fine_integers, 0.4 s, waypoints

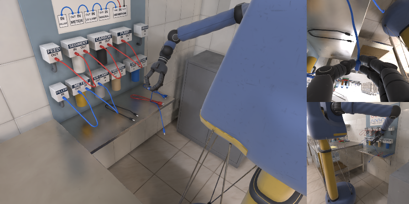R 684 -101 970, -17 67 -72, -96 -27 -3, 7, tips 0 -16 176, 15 12 178, -15 15 178. Base. Camera -124 678 1644, 58 -58 -57, -69 -73 4
68409,-10122,96983,-20392,15218,7935,693,0,-1582,17598,1517,1245,17782,-1517,1477,17788,0,0,0

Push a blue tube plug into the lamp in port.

67773,-9185,97064,-19862,15739,8279,0,0,-173,16977,1517,150,17370,-1517,295,17301,0,-2,-2
